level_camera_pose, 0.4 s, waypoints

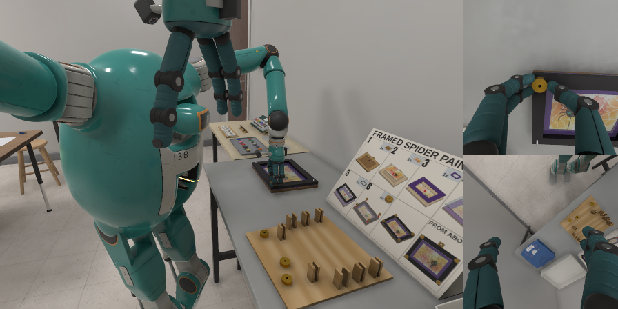R -35 69 302, 0 100 0, 42 0 91, 126, tips 0 -75 146, 12 74 147, -12 74 147. L 160 458 883, -2 100 -2, -22 1 98, 20, tips 0 19 145, 12 -17 147, -12 -18 147. Base. Camera 1264, 0 37 93, 100 1 0
R491517325500600500542500591126t500500500i500500500m500500500 L540614471498600498478501598020t500500500i500500500m500500500 B500500500

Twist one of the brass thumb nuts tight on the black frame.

L540614471498600498447500585027t500503500i500495500m500496500
